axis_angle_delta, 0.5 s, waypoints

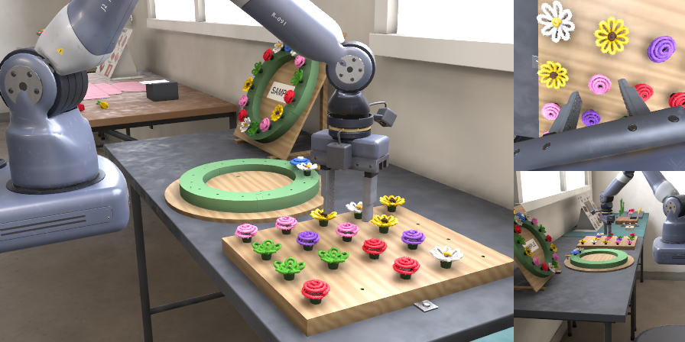R 463 -302 77, 0 0 -100, 50 -87 0, 56. Base. Camera -17 -1006 396, 40 87 -29, 91 -42 -2

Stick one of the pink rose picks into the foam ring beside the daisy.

position: 0.0 0.0 -2.8; rotation: 0.62 -0.78 0.11 0.1
base: 0.0 0.0 0.0
